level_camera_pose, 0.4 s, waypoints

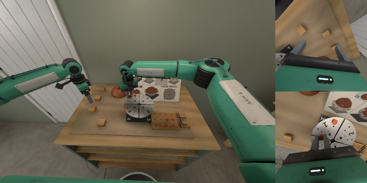R -56 447 456, 0 100 0, 89 0 45, 17. L -323 418 417, 0 100 -1, -69 0 72, 104. Base. Camera 604, 0 67 75, 100 0 0
R486612364500600500589500545017 L419605354500600499431500572104 B500500500

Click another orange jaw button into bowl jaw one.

R482614366499600501589500545000 L420604354500600499431500572104
